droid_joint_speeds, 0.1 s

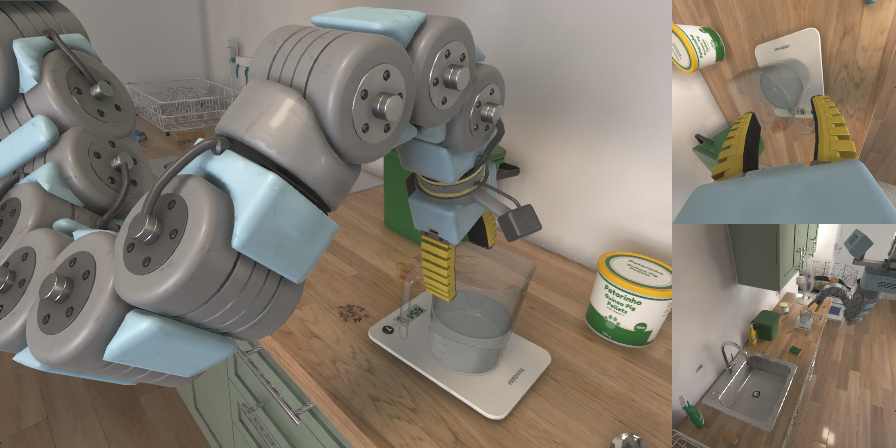R joints 48 11 27 33 91 -37 87, 505 -282 1097, 43 5 -90, -89 -13 -43, 67. Torso joints 529. Base. Camera 103 -539 1371, 56 69 -45, 79 -61 4

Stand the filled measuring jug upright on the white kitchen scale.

[0.81, 0.01, -0.17, 0.11, 0.39, -0.02, -0.03, 0.05, 0.000, 0.000, 0.000, 0.00]
